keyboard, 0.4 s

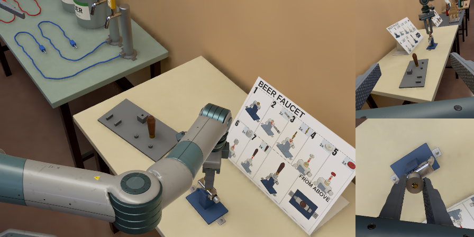R 96 1067 750, 0 100 0, 8 0 100, 30. L -576 880 1246, 87 16 -46, -48 9 -87, 128. Base. Camera 1209, 0 73 68, 100 0 0

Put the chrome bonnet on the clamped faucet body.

R> d1 f9 w1 x10
